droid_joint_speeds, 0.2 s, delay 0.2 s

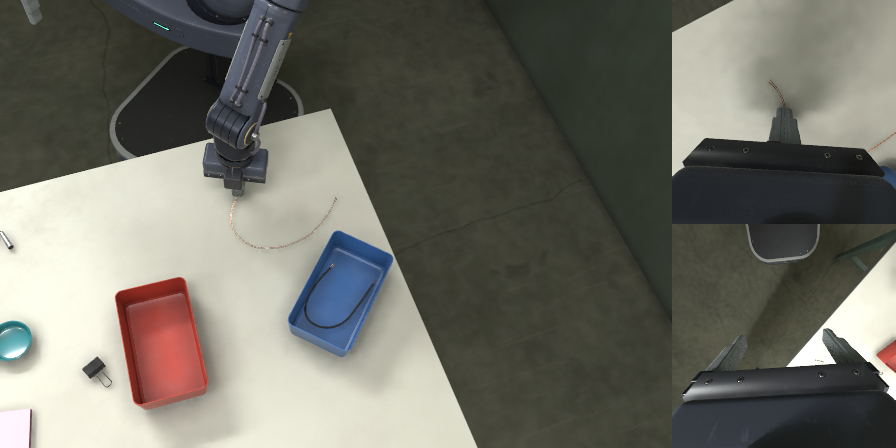R joints -43 28 -12 84 -11 79 35, 431 -25 283, 0 0 -100, 0 100 0, 110. L joints 39 32 11 107 -39 38 28, 395 401 12, 0 0 -100, -45 89 0, 0. Torso joints 498. Camera 924 818 1221, -42 -16 -89, -52 85 9

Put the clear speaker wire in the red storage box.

[0.00, 0.00, 0.00, 0.00, 0.00, 0.00, 0.00, 0.00, 0.00, -0.52, 0.17, -0.04, 0.37, 0.39, -0.17, 1.00, 0.000]
